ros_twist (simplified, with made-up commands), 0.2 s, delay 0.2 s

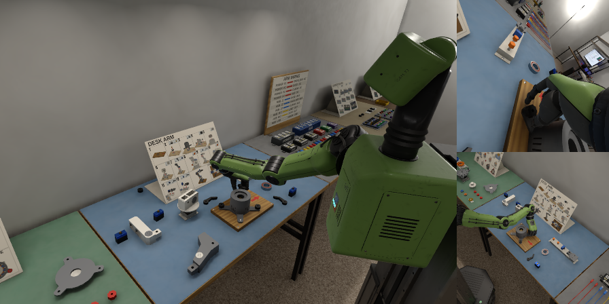R 393 -550 42, -12 16 -98, -78 -62 -1, 10, tips -1 28 125, 30 62 126, 7 44 73, -10 41 65. Base. Camera 312 532 826, 12 -88 -46, -98 -17 6

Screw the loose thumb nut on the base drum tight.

twist: {linear: {x: 0.000, y: 0.000, z: 0.000}, angular: {x: 0.00, y: 0.00, z: 0.00}}
gripper: {position: 0.000}
thumb: {thumb_x: 0.025, thumb_y: 0.011, thumb_z: -0.002}
index: {index_x: -0.011, index_y: -0.019, index_z: -0.005}
middle: {middle_x: 0.000, middle_y: 0.000, middle_z: 0.000}
ring: {ring_x: 0.000, ring_y: 0.000, ring_z: 0.000}
cmd_vel: {linear: {x: 0.000, y: 0.000}, angular: {z: 0.00}}
